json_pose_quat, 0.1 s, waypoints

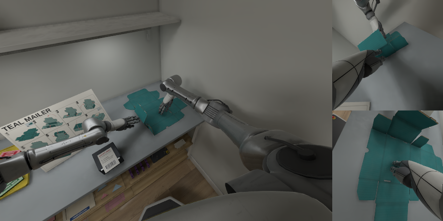R 712 -282 47, -4 -48 -88, 12 87 -48, 38, tips 30 105 101, 29 152 109, 5 165 110, -19 157 105. L 621 84 31, 6 -13 -99, -45 88 -14, 39, tips 30 -105 101, 29 -155 105, 4 -166 110, -19 -157 105. Base. Head -19 48. Camera 128 -24 721, 64 -22 -74, -32 -95 0
{"right": {"position": [0.712, -0.282, 0.047], "rotation": [0.005, -0.064, -0.967, 0.248], "gripper": 0.038, "thumb": [0.030, 0.105, 0.101], "index": [0.029, 0.152, 0.109], "middle": [0.005, 0.165, 0.110], "ring": [-0.019, 0.157, 0.105]}, "left": {"position": [0.621, 0.084, 0.031], "rotation": [0.014, -0.235, 0.969, -0.071], "gripper": 0.039, "thumb": [0.030, -0.105, 0.101], "index": [0.029, -0.155, 0.105], "middle": [0.004, -0.166, 0.110], "ring": [-0.019, -0.157, 0.105]}, "base": [0.000, 0.000, 0.000], "head": [-0.326, 0.831]}

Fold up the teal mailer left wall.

{"right": {"position": [0.709, -0.286, 0.037], "rotation": [0.021, -0.065, -0.957, 0.283], "gripper": 0.023, "index": [0.028, 0.154, 0.105], "middle": [0.004, 0.157, 0.119]}, "left": {"position": [0.638, 0.032, 0.025], "rotation": [0.013, -0.233, 0.971, -0.057], "index": [0.029, -0.156, 0.103], "middle": [0.005, -0.168, 0.107]}, "base": [0.000, 0.000, 0.001]}
